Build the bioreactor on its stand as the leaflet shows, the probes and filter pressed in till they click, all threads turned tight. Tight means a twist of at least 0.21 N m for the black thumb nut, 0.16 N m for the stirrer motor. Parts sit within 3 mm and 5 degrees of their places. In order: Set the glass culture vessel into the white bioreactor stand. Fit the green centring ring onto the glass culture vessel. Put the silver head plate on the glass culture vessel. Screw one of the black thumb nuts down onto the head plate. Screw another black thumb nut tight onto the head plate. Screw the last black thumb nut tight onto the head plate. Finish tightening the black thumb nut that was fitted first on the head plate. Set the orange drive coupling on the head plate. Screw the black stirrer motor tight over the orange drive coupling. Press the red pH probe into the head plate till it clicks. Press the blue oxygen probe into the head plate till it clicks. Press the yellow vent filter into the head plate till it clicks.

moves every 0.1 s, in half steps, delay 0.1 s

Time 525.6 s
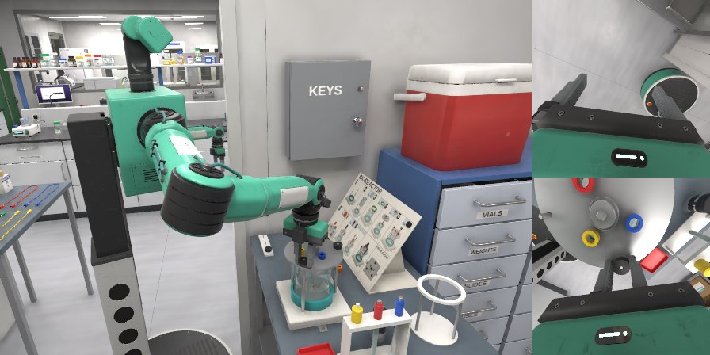C520 R522635446500600501571501430026e468554373 L430654710500600500543501410110e348594665

R496498500498612499500
R496498500500612500500
R496498500500612500500
R496498500499612502500e504504505
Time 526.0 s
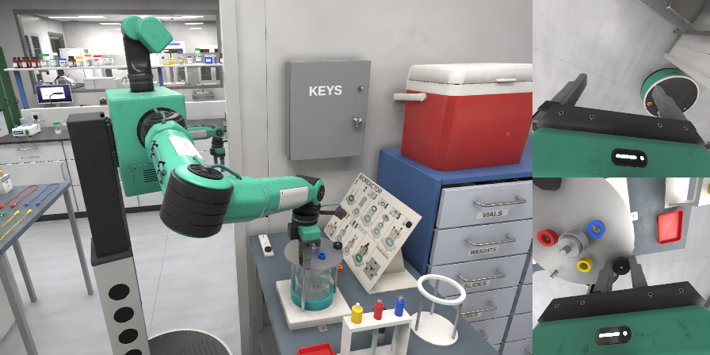C520 R522635446500600501498501400026e468554373 L430654709500600501543501410110e348594665

R495498502500612500500
R495498502500612500500
R495498502500612500500
R495498502500612500500
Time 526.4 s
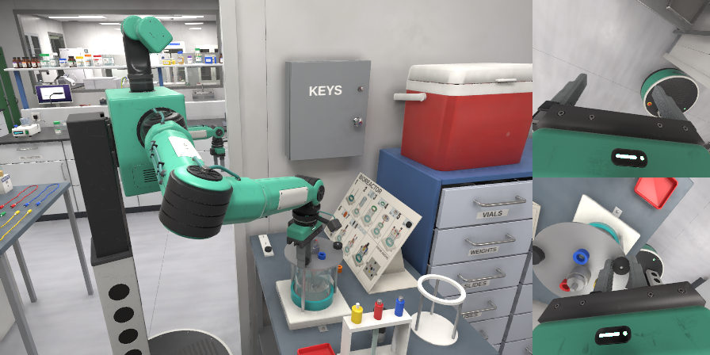C520 R522635445500600501426501433026e468554373 L430654709500600501543501410110e348594665

R495498502500612500500e503504504
R496498503500610500500
R496498503500604500500
R496498503500572500500
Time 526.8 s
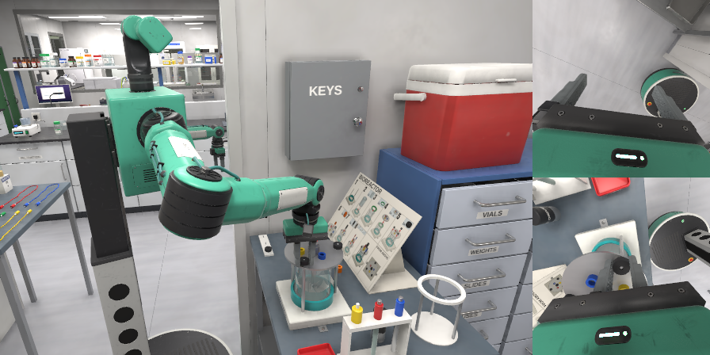C520 R522635445500600501400500497026e467555373 L430654709500600501543501410110e348594665

R496498503500530500510
R496498503500468500509
R497498501500416500500
R498498499500390500500e503504504
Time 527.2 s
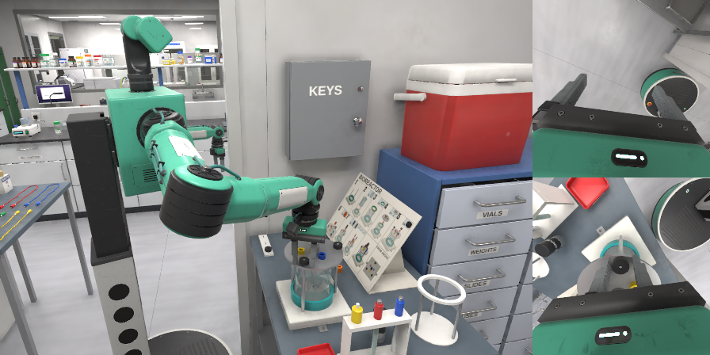C520 R521635446500600501401500511035e468554374 L430654710500600500543500410110e348594665

R499498497500386500500
R499498497502388501500
R496500498502386501500
R498500499500386500500
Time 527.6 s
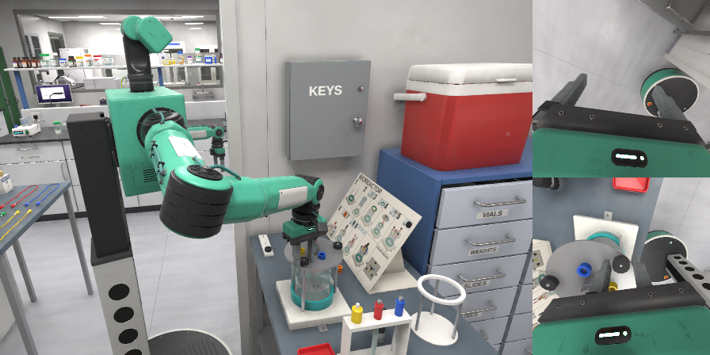C520 R521635446500600501418500443035e468555373 L430654710500600500543500410110e348594665

R498498499501386498500e501502503
R498498499500386500500
R498498499500388500500
R498500499500388500500
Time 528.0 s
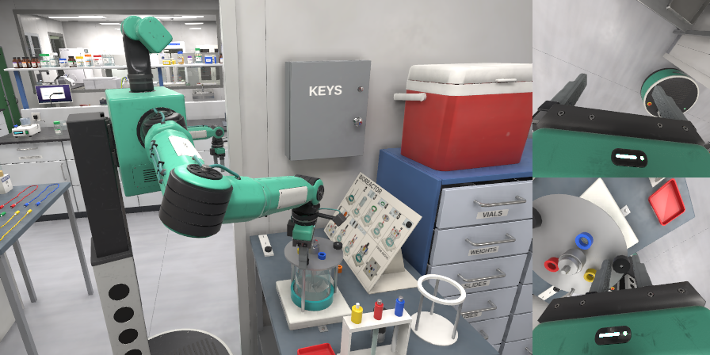C520 R521635446500600500496500400035e468554374 L430654710500600500543500410110e348594665

R498500499502386501500e499504502
R498498499502386501500
R498498499501386498500
R498500499500386500500
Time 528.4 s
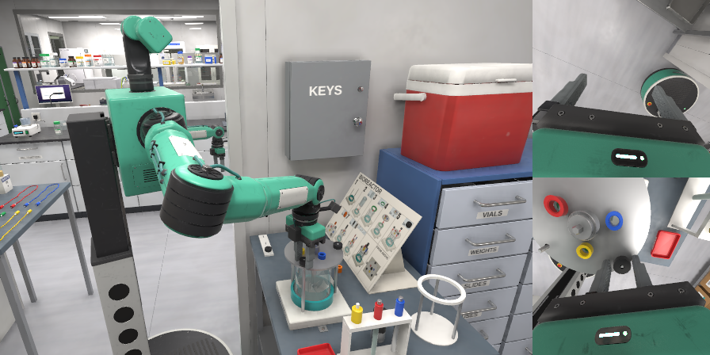C520 R521635446500600501570501429035e468554373 L430654710500600500543501410110e348594665

R498498499500388500500
R498498499500386500500
R499498497502386501500e499502502
R499500497502386501500
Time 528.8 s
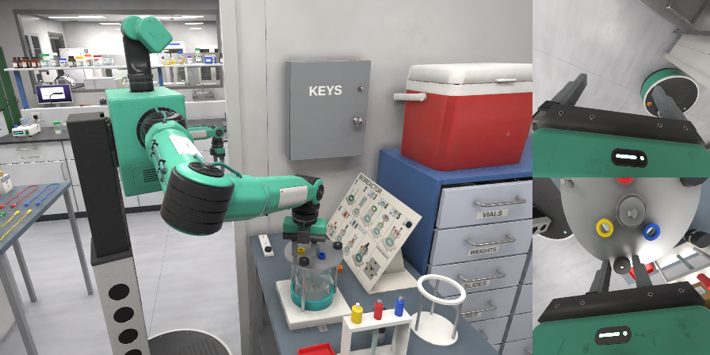C520 R521635446500600501600500503035e468554374 L430654710500600500543500410110e348594665

R498498499500388500500
R496500498500388500500
R498498499500386500500e503502504
R498498499500386500500
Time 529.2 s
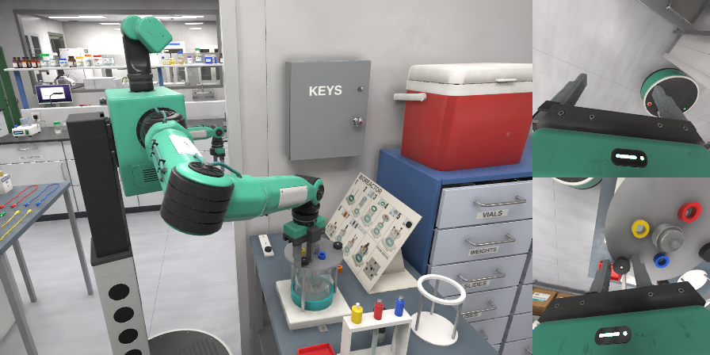C520 R521635446500600501574500568035e468553374 L430654710500600500543501410110e348594665

R498498499500394500500
R498500499500432500500
hold
R498498499500496500500
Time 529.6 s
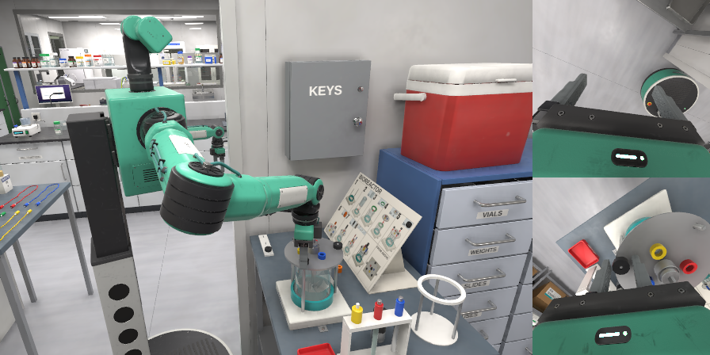C520 R521635446500600501513499599035e468553374 L430654710500600500543500410110e348594665

hold
hold
R498500499500546500480
R498500499500590500500
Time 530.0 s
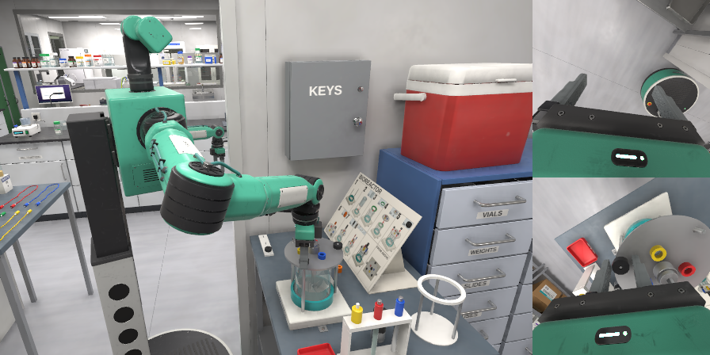C520 R521635446500600500522500598028e468553374 L430654710500600500543500410110e348594665

R498498499500610500500e499504502
R498498499501612498500
R498498499501612498500
R498498499500612500500
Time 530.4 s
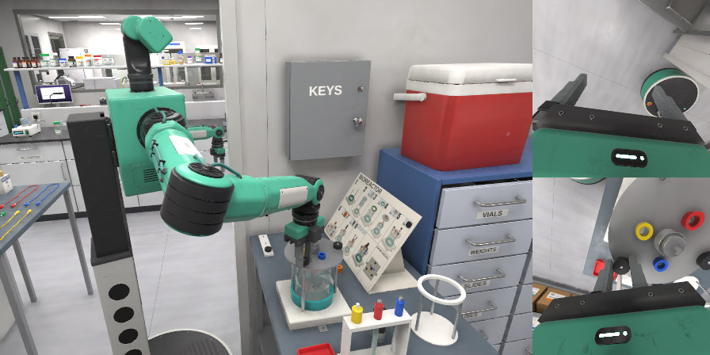C520 R521635446500600501585500552026e468554374 L430654710500600500543500410110e348594665

R498498499500612500500
R498498499500614500500e499506502
R496498498500614500500
R496498498500612500500
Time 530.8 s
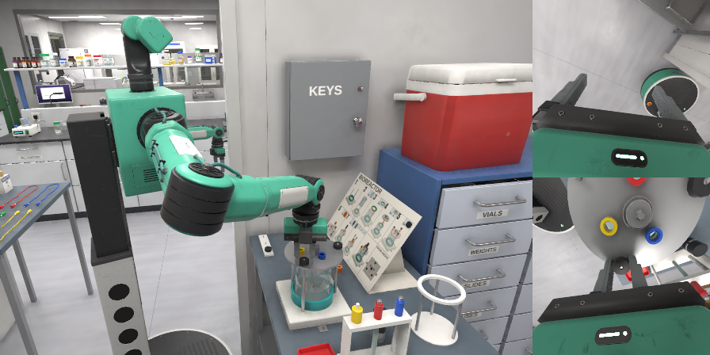C520 R522635446500600501599500483026e468554374 L430654710500600500543501410110e348594665

R496498498500612500500
R496498498500612500500
R496498500500612500500
R496498500498612499500e501506503
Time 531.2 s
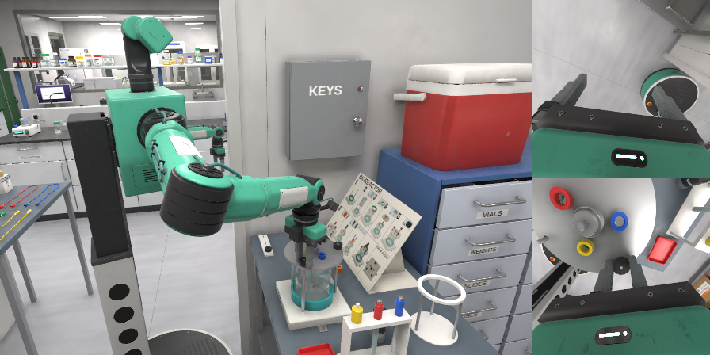C520 R522635446500600501547501412026e468554373 L430654710500600500543501410110e348594665

R496498500498612499500
R496498500500612500500
R496498500500612500500
R496498500499612502500
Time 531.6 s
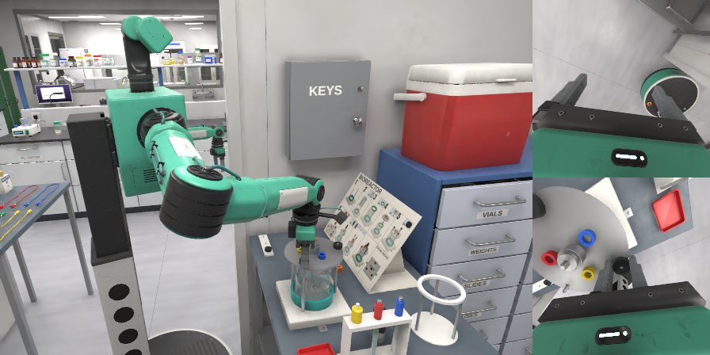C520 R522635446500600501469501405026e468554373 L430654709500600501543501410110e348594665

R495498502499614502500
R495498502500614500500e503504504
R495498502500612500500
R495498502499612502500
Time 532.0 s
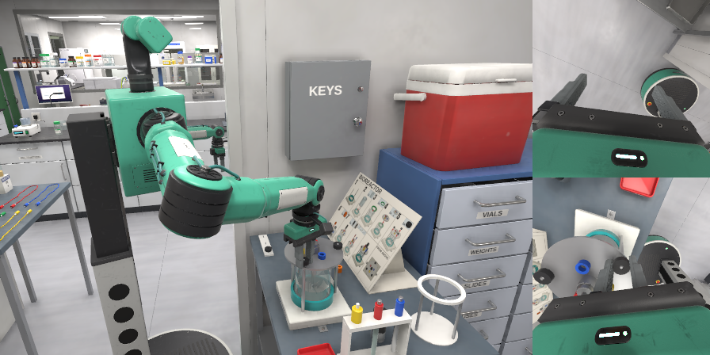C520 R522635445500600501409501458026e467555373 L430654709500600501543501410110e348594665

R496498503499612502500
R496498503500606500500e504504505
R496498503500572500500
R496498503500528500510
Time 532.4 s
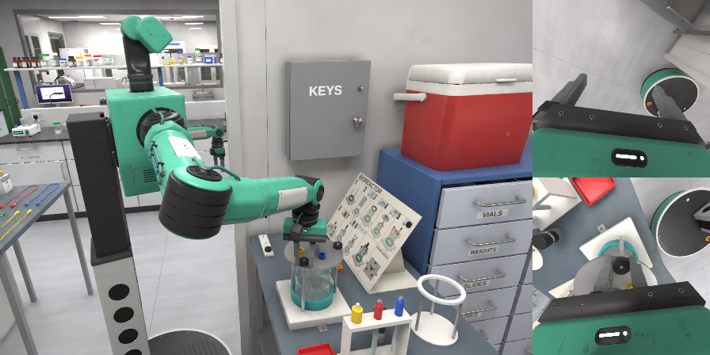C520 R522635445500600501403500523026e467555373 L430654709500600501543501410110e348594665

R496498503500468500509
R497498501500416500500
R498498499502390501500
R499498497502386501500
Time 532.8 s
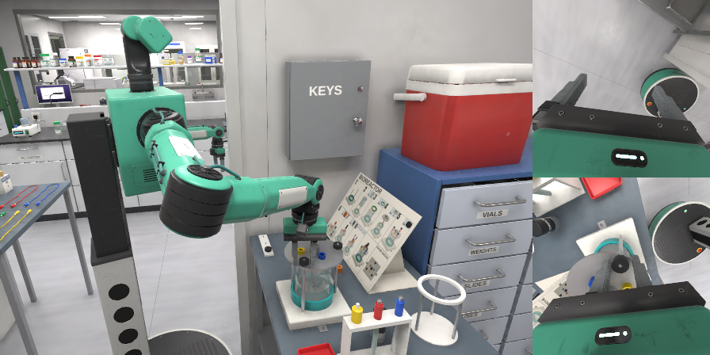C520 R521635446500600501402500480035e468554373 L430654710500600500543500410110e348594665

R499500497500386500500e502500501
R498500499500386500500
R498498499500388500500
R498498499500388500500
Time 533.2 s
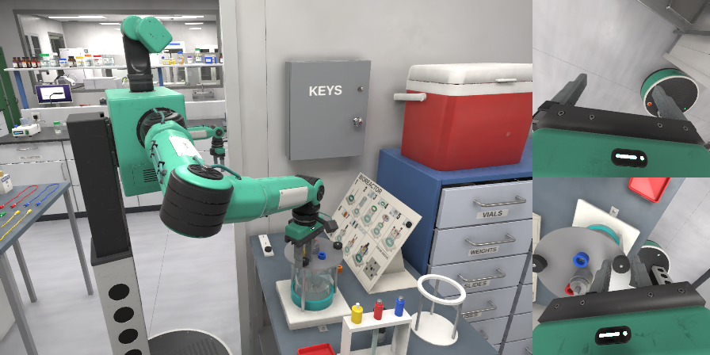C520 R521635446499600501447500415035e468554374 L430654710500600500543500410110e348594665

R498498499501386498500e499502502
R498498499501386498500
R498498499500386500500
R498500499500386500500
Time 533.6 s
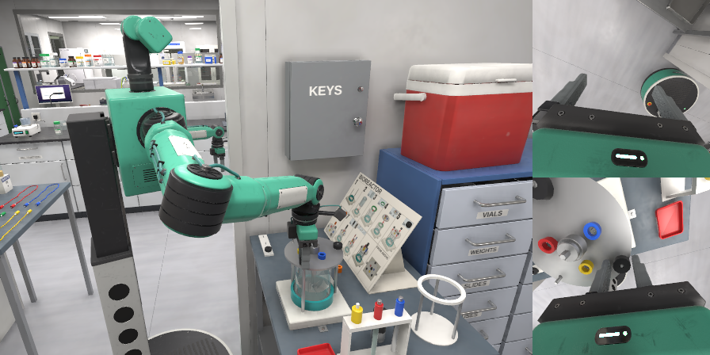C520 R521635446500600501516501401035e468554373 L430654710500600500543501410110e348594665

R498500499500386500500e501504503
R498498499500388500500
R498498499500388500500
R496500498502386501500
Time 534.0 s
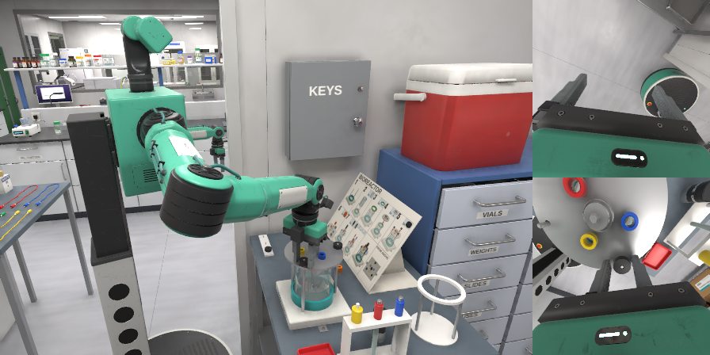C520 R521635446500600500583500445035e468554373 L430654710500600500543500410110e348594665

R498500499502386501500
R499498497500388500500
R499498497500388500500e501502503
R498498499500386500500
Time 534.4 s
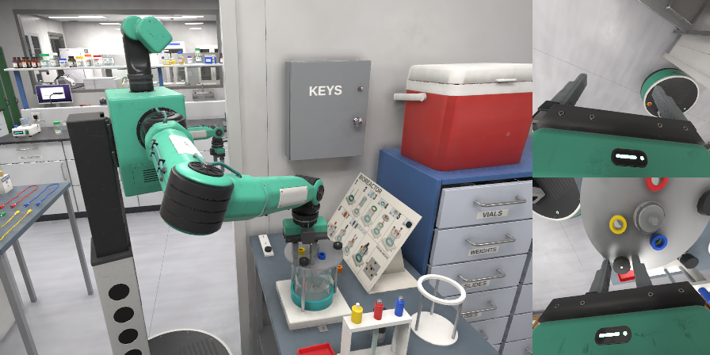C520 R521635446500600501594500533035e468554373 L430654710500600500543500410110e348594665

R498498499500386500500
R498500499500386500500
R498500499500386500500e501504503
R498498499500394500500
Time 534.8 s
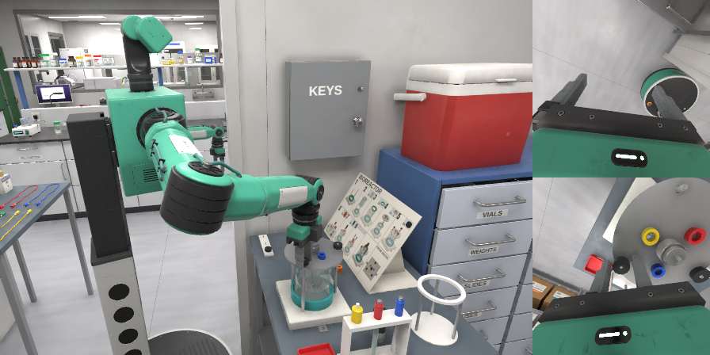C520 R521635446500600501540499592035e468554374 L430654710500600500543500410110e348594665

R498498499500432500500
hold
hold
hold
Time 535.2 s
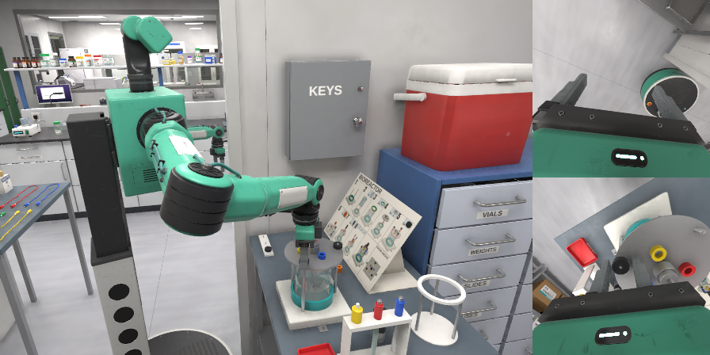C520 R521635446500600501511499599035e468554374 L430654710500600500543500410110e348594665

R498498499500546500480
R498498499500590500500
R498498499500610500500
R498500499500612500500
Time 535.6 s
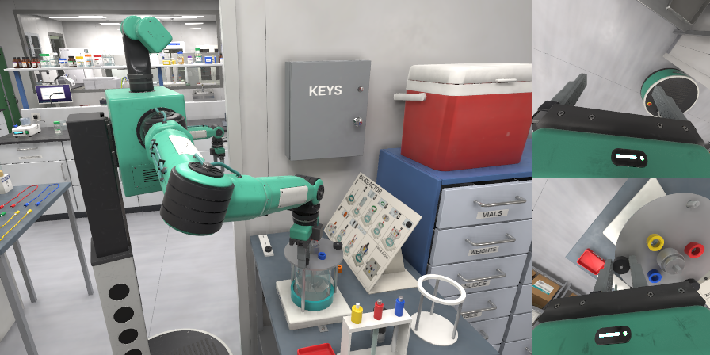C520 R521635446500600500550500587026e468553374 L430654710500600501543501410110e348594665

R498500499501612498500e497504501
R498498499501612498500
R498498499500614500500
R498498499500612500500
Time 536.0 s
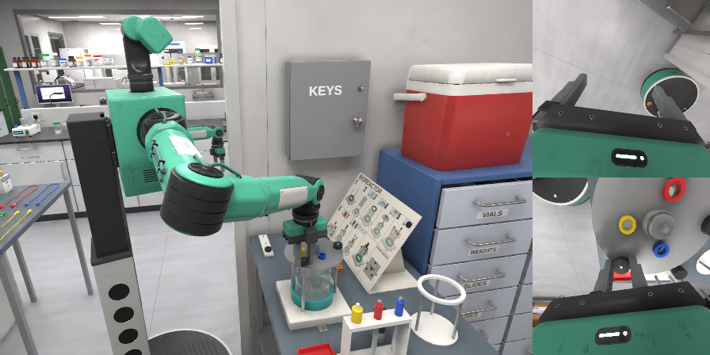C520 R522635446500600501597500524026e468554373 L430654710500600500543500410110e348594665

R498498499500612500500e497504501
R496498498500612500500
R496498498500612500500
R496498498500612500500
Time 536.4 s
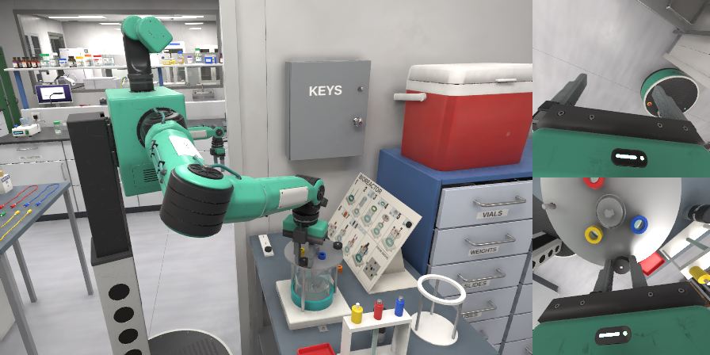C520 R522635446500600501584501446026e468554373 L430654710500600500543501410110e348594665

R496498500500614500500
R496498500500614500500e503504504
R496498500498612499500
R496498500500612500500
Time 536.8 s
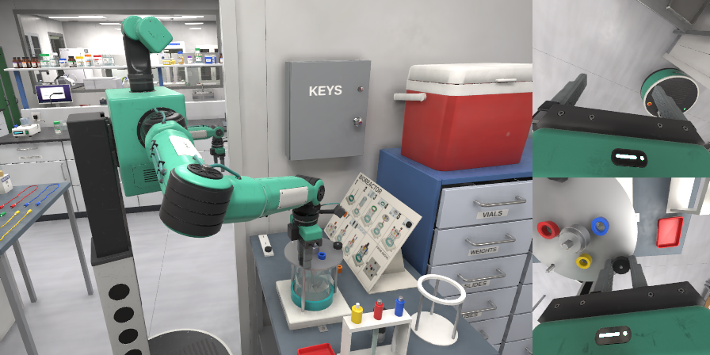C520 R522635446500600501508501400026e468554373 L430654709500600501543501410110e348594665

R496498500499612502500
R496498500499612502500e503506504
R495498502500612500500
R495498502500612500500
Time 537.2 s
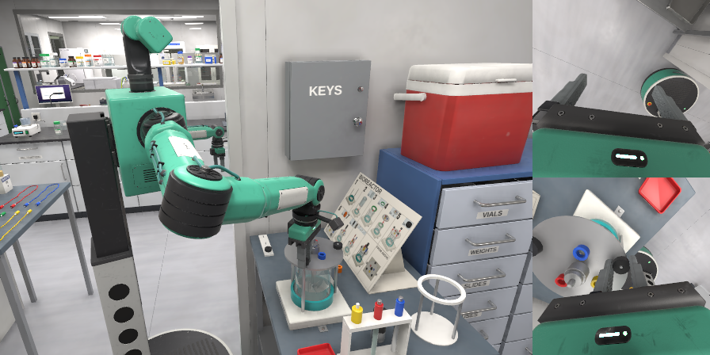C520 R522635446500600501441501419026e467555373 L430654710500600501543501410110e348594665

R495498502500612500500
R495498502500612500500
R496498503500612500500
R496498503500606500500
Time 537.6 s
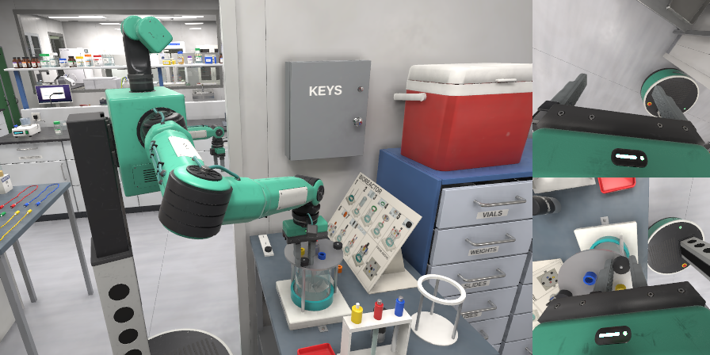C520 R522635445500600501401500487026e467555373 L430654709500600501543501410110e348594665

R496498503500572500500e503506504
R496498503500528500510
R496498503500468500509
R497498501500416500500
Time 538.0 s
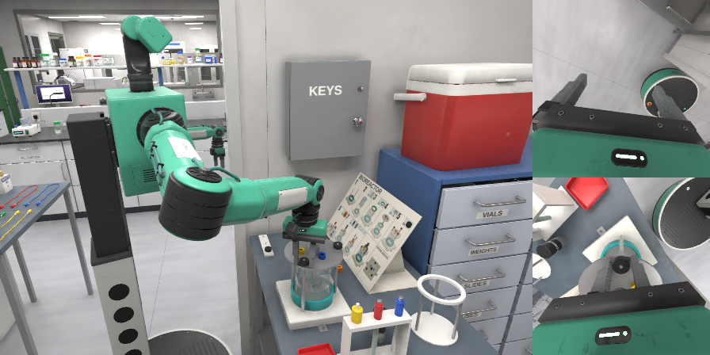C520 R521635446500600501404500526036e467555373 L430654709500600501543501410110e348594665

R498498499500390500500
R499498497500386500500
R499498497500386500500
R498500499500386500500e503504504
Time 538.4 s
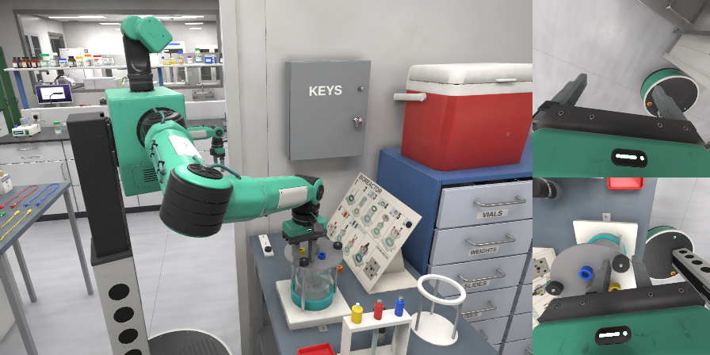C520 R521635446500600501418500443035e468554373 L430654710500600500543500410110e348594665

R498500499500386500500
R498498499500388500500
R498498499500388500500
R498498499502386501500
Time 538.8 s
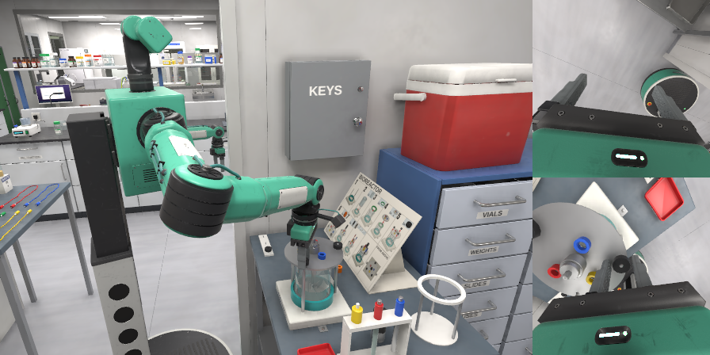C520 R521635446500600500485500401035e468554374 L430654710500600500543500410110e348594665

R498498499502386501500e499504502
R498500499500386500500
R498498499501388498500
R498500499500386500500
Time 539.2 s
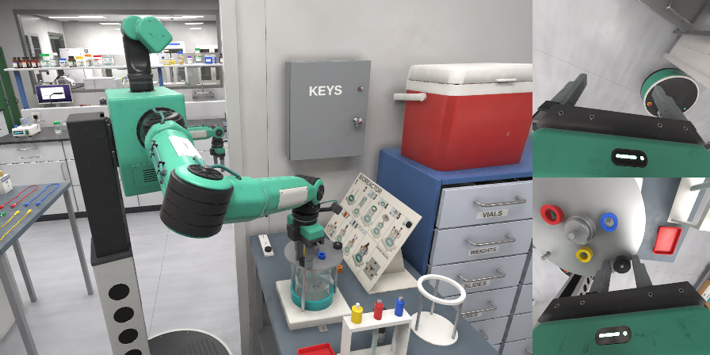C520 R521635446500600501562501422035e468554373 L430654710500600500543501410110e348594665

R498498499500386500500
R498498499500386500500
R498498499502388501500e499504502
R498500499502388501500
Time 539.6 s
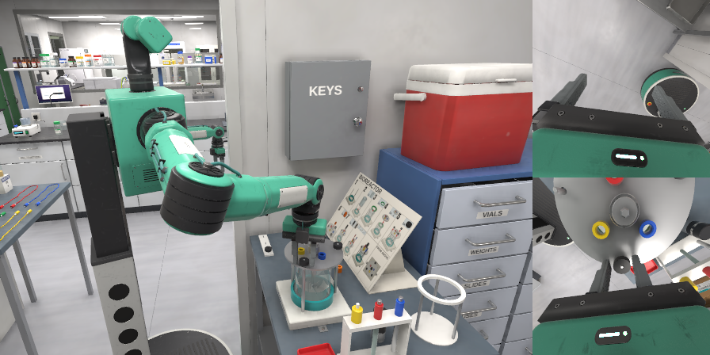C520 R521635446500600501600500492035e468554374 L430654710500600500543500410110e348594665

R499498497500386500500
R497500496500386500500
R498498499500386500500
R498498499500388500500
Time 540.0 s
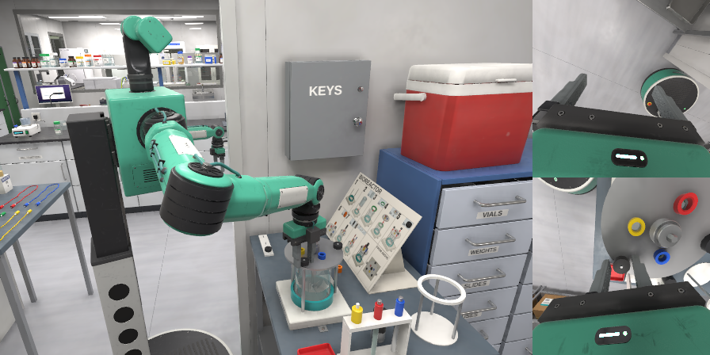C520 R521635446500600501574500568035e468553373 L430654710500600500543501410110e348594665

R498498499500388500500e501502503
R498500499500394500500
R498500499500432500500
R498500499500474500500
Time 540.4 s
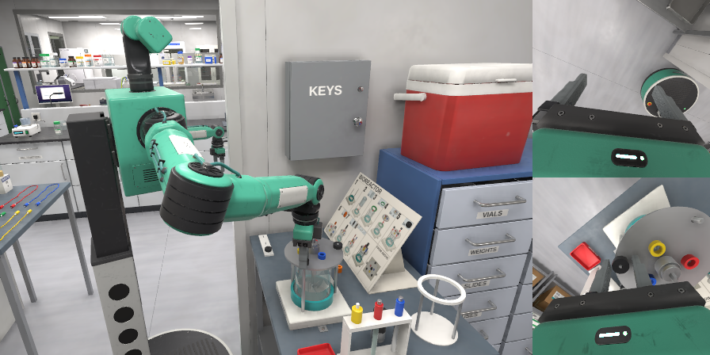C520 R521635446500600501513499599035e468553374 L430654710500600500543501410110e348594665

R498498499
R498498499500500500500
R498498499500508500480
R498498499500544500500
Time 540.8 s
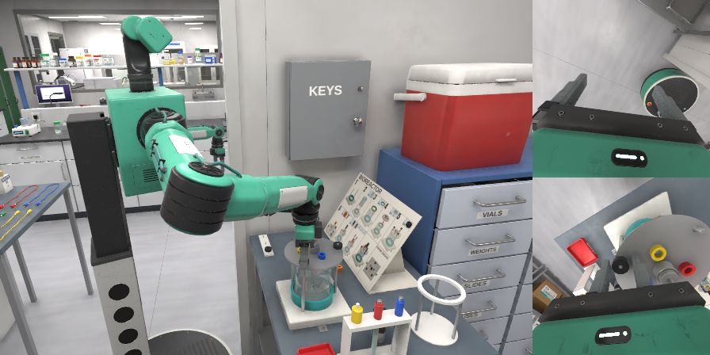C520 R521635446500600501512499599035e468553374 L430654710500600500543500410110e348594665

R499500497500586500500
R497500501500608500500e498502499
R498500499500612500500
R498498499500612500500
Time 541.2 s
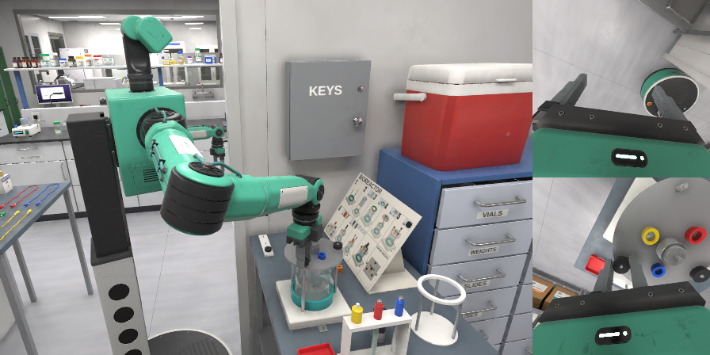C520 R522635446500600501566500575027e468553374 L430654710500600500543501410110e348594665

R498498499500612500500
R498498499500614500500e499504502
R498498499500612500500
R498498499500612500500
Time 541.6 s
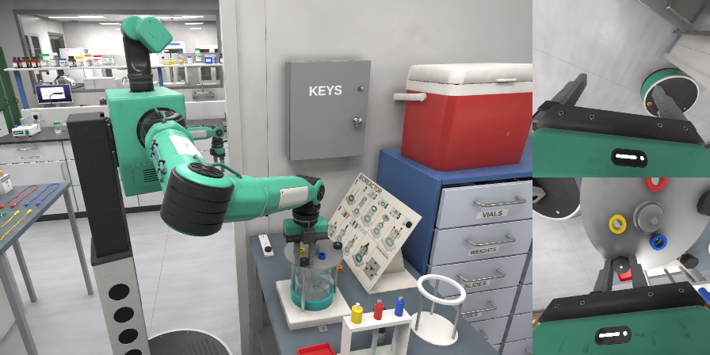C520 R522635446500600501600501493027e468554373 L430654710500600500543500410110e348594665

R497498501498612499500
R496498500498612499500
R496498500500612500500e499504502
R496498500500612500500
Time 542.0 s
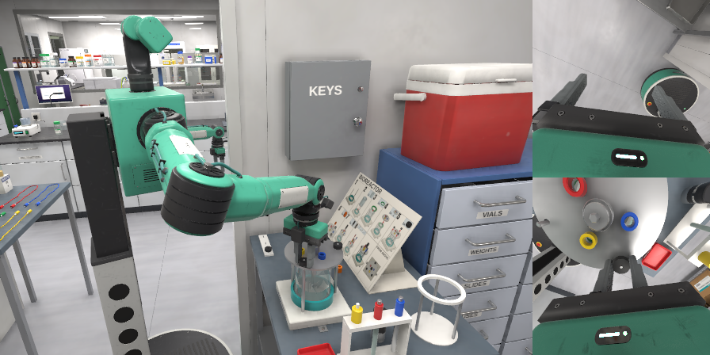C520 R522635446500600501564501423027e468554373 L430654710500600500543501410110e348594665

R496498500500612500500
R496498500500612500500
R496498500500612500500e501504503
R496498500498612499500
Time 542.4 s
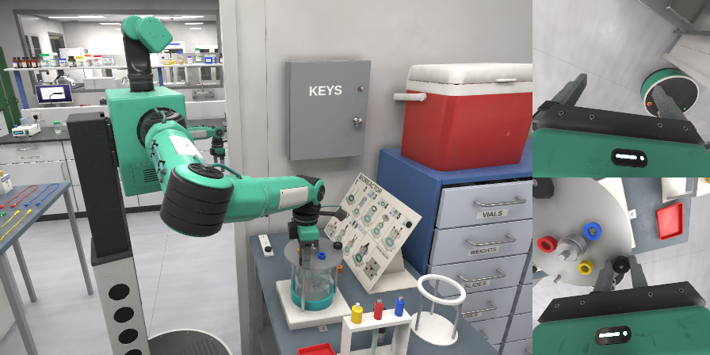C520 R522635446500600501499501400027e468554373 L430654710500600501543501410110e348594665

R496498500498614499500
R496498500500612500500
R496498500500612500500e503504504
R497498501500612500500
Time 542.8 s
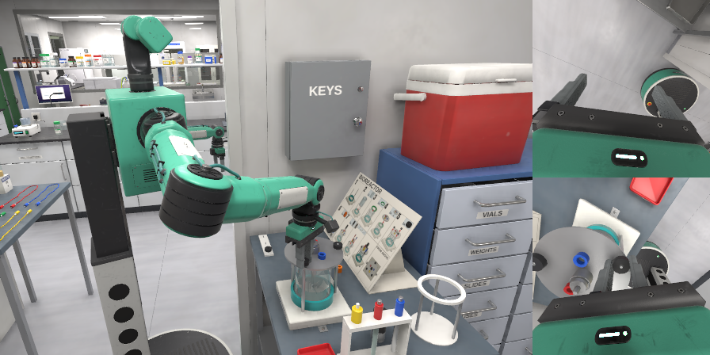C520 R522635446500600501420501440027e468554373 L430654710500600500543501410110e348594665

R497498501500612500500
R497498501500612500500
R497498501500606500500
R497498501500574500500e501506503
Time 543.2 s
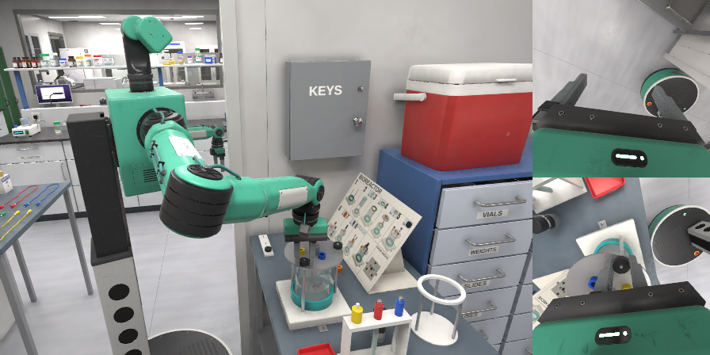C520 R522635446500600501400500506027e468554373 L430654710500600501543501410110e348594665

R497498501500530500510
R497498501500468500508
R496498500500416500500
R498498499500390500500
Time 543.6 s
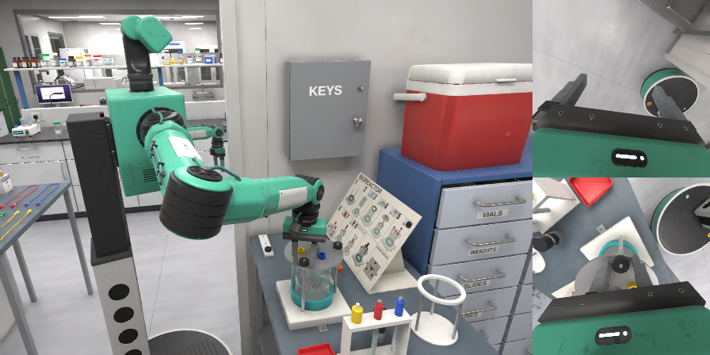C520 R521635446500600501400500501035e468555373 L430654710500600500543500410110e348594665

R498498499500386500500
R498500499502386501500
R498500499502386501500e501504503
R499498497500386500500
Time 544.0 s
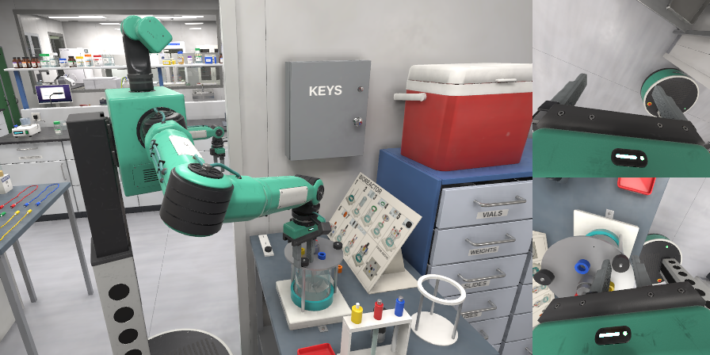C520 R521635446499600501424500435035e468554373 L430654710500600500543500410110e348594665

R499498497501388498500
R498500499500388500500
R498498499500386500500
R498498499500386500500e501504503
